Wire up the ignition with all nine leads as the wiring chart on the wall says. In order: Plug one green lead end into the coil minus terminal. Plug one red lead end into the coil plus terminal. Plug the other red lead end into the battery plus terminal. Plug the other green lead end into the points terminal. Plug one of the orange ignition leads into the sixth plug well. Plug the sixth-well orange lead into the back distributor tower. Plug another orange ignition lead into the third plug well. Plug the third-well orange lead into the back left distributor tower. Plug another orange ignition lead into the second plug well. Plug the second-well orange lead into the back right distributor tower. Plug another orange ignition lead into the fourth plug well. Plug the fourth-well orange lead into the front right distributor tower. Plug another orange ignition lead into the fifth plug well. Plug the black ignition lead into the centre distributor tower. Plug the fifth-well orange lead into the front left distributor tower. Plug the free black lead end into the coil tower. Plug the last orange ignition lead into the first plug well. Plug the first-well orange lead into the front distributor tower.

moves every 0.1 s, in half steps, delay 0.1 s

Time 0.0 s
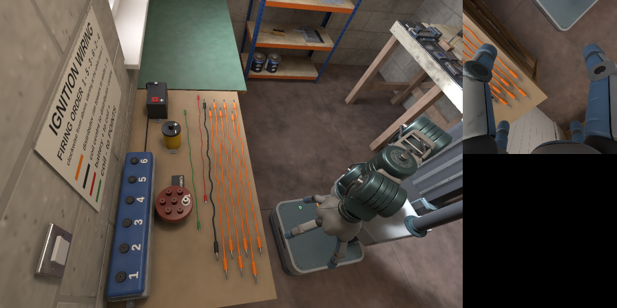C556 R586660296500600500520500402160t500407658i593500658m500593658r407500658e640604342

hold
R500494500
R500480500e500482500
R500464500e500464500
R500450500e500454500
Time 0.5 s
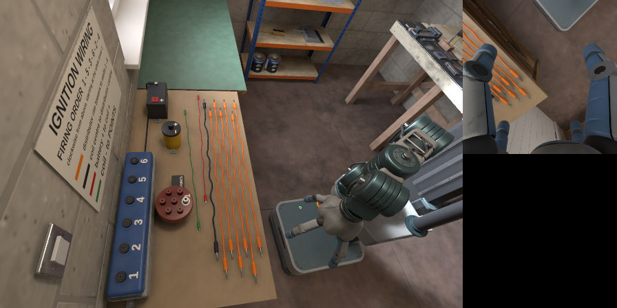C556 R586657296500600500520500402160t500407658i593500658m500593658r407500658e640601342

R500446500e501456498
R500450500e501458498
R502460501e498458499
R500476500e497464501
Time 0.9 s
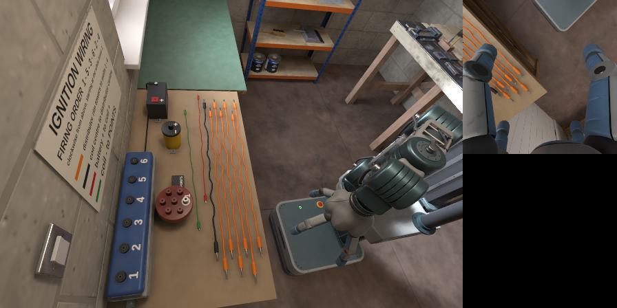C556 R586647296500600500520500402160t500407658i593500658m500593658r407500658e641592342

R500492500e496482500
R500500500e496496498
hold
hold
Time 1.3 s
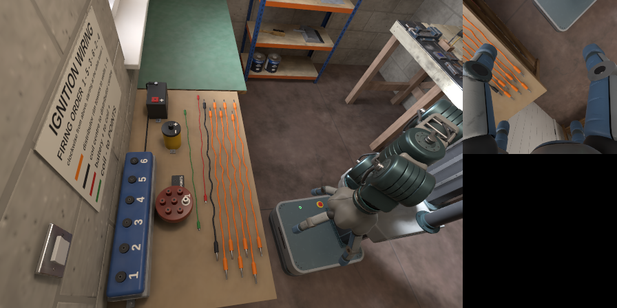C556 R586645296500600500520500402160t500407658i593500658m500593658r407500658e640589342

hold
hold
B500500496
B501500489
B502500481
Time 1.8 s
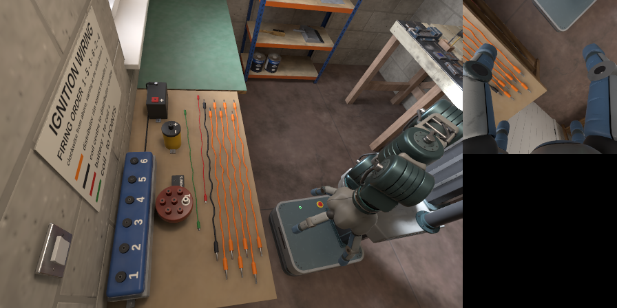C556 R586646296500600500519500402160t500407658i593500658m500593658r407500658e640590342

B503500474
R499500502 B503500467
B504500461
B505500455
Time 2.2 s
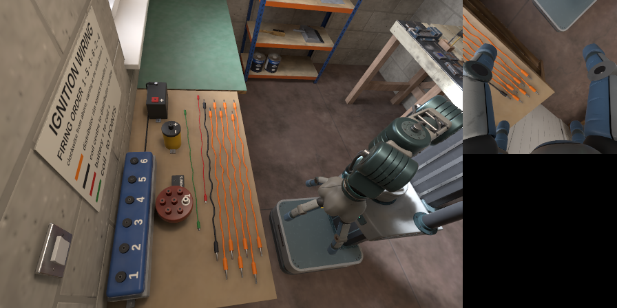C556 R580646306500600500511500401160t500407658i593500658m500593658r407500658e638589348

B506500449
R499502502 B506500443
B506500438
R499500502 B507500434
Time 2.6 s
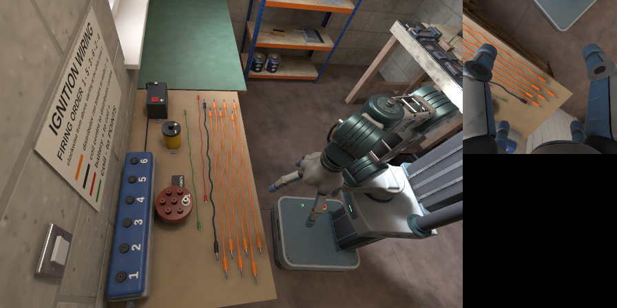C556 R571646325500600500495500400160t500407658i593500658m500593658r407500658e634589357

B507499429
B508499425
B508499422
B509499420
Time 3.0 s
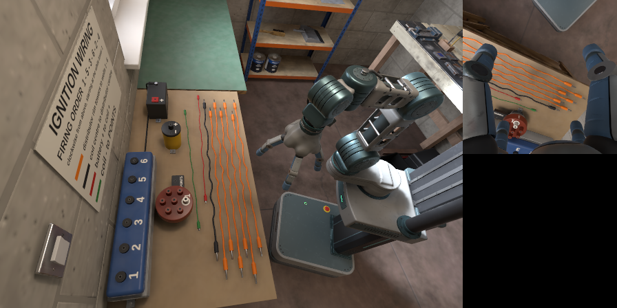C556 R564646353500600500473500404160t500407658i593500658m500593658r407500658e633589371

B509499418
B509499417
B508499416
R502498501 B508499415
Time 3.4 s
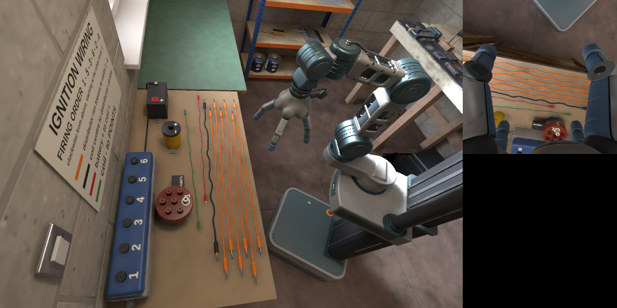C556 R563646385500600500450500413160t500407658i593500658m500593658r407500658e635589386

B509499416
B509499417
B509499419
B508499422
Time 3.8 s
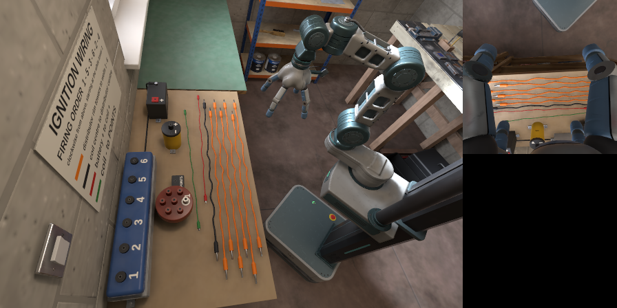C556 R571646418500600500430500428160t500407658i593500658m500593658r407500658e640589400

B508499425
B507499429
B507499432
B506499437
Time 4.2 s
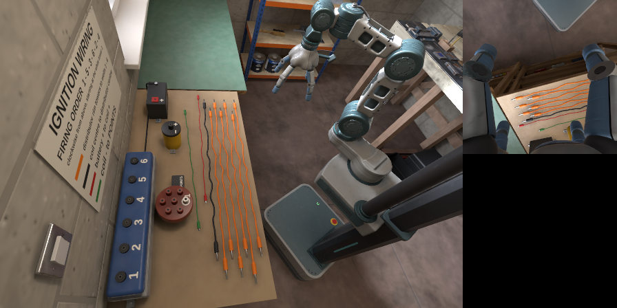C556 R585646444500600500416500446160t500407658i593500658m500593658r407500658e648589411

B506499442
B505499448
R498500499 B505499453
B504499459
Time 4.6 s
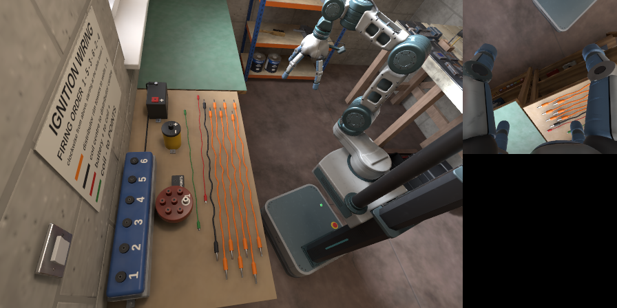C556 R599646461500600500408500461160t500407658i593500658m500593658r407500658e655589418

B504499466
B503499473
R499498497 B502499480
B501499486
